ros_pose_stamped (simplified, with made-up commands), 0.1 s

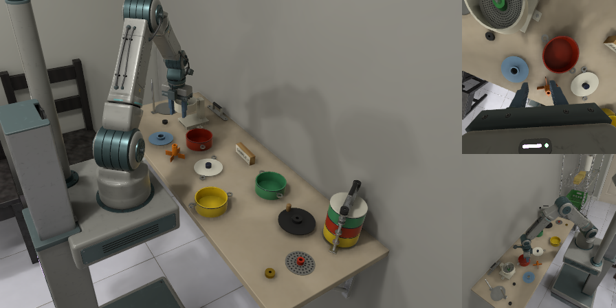R 423 372 155, 1 0 -100, 53 -85 1, 44. Base. Camera -207 -902 957, 47 67 -58, 83 -55 4
pose: {position: {x: 0.4231, y: 0.3724, z: 0.1549}, orientation: {x: 0.962, y: 0.275, z: 0.002, w: 0.003}}
gripper: {position: 0.0437}
base: {forward: 0.0000, left: 0.0000, turn_left: 0.000}

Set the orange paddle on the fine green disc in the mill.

pose: {position: {x: 0.3935, y: 0.3343, z: 0.1336}, orientation: {x: 0.960, y: 0.279, z: -0.002, w: 0.003}}
base: {forward: 0.0001, left: 0.0000, turn_left: 0.000}
